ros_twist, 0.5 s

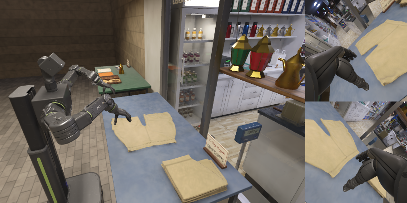R 445 -227 262, 0 0 -100, 98 19 0, 80, tips 13 -7 104, 17 85 106, 3 86 105, -11 86 102, -23 85 87. L 412 214 282, 9 -1 -100, -99 13 -9, 80, tips 12 7 104, 18 -85 105, 3 -86 105, -10 -86 103, -24 -86 87. Base. Camera 323 -1134 835, 31 85 -43, 94 -34 0

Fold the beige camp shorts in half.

right_twist: {linear: {x: 0.014, y: 0.005, z: -0.072}, angular: {x: 0.00, y: -0.01, z: -0.08}}
right_gripper: {position: 0.070}
right_thumb: {thumb_x: 0.000, thumb_y: 0.009, thumb_z: 0.002}
right_index: {index_x: 0.000, index_y: -0.004, index_z: 0.000}
right_middle: {middle_x: 0.000, middle_y: -0.005, middle_z: 0.000}
right_ring: {ring_x: 0.000, ring_y: -0.004, ring_z: 0.000}
right_little: {little_x: 0.000, little_y: -0.003, little_z: 0.002}
left_twist: {linear: {x: 0.030, y: -0.007, z: -0.077}, angular: {x: 0.00, y: 0.03, z: -0.01}}
left_gripper: {position: 0.071}
left_thumb: {thumb_x: 0.001, thumb_y: -0.009, thumb_z: 0.002}
left_index: {index_x: -0.001, index_y: 0.006, index_z: 0.001}
left_middle: {middle_x: 0.000, middle_y: 0.003, middle_z: 0.000}
left_ring: {ring_x: 0.000, ring_y: 0.004, ring_z: 0.000}
left_little: {little_x: 0.000, little_y: 0.003, little_z: 0.002}
cmd_vel: {linear: {x: 0.000, y: 0.000}, angular: {z: 0.000}}
